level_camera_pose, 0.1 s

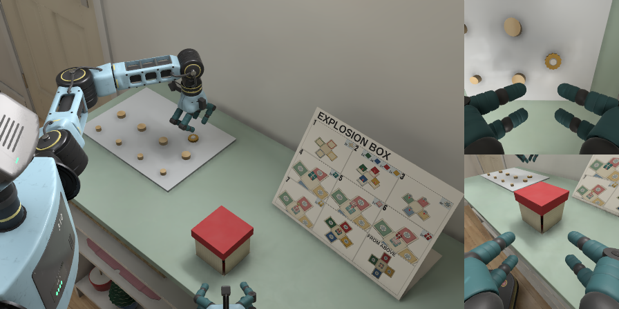R -15 1026 649, -4 42 90, 100 0 4, 68, tips 19 -42 127, 19 42 127, -19 42 127, -19 -42 127. L -114 1032 1226, 0 100 -1, 66 1 75, 34, tips 19 25 109, 19 -25 109, -19 -25 109, -19 24 109. Base. Camera 1121, 0 68 73, 100 0 0
R496756412496542590600500504068t500500500i500500500m500500500r500500500 L472758557500600499566501575034t500500500i500500500m500500500r500500500 B500500500

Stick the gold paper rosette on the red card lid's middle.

R496756412496542590600500504067i500500499 L470765566500600500566500575034
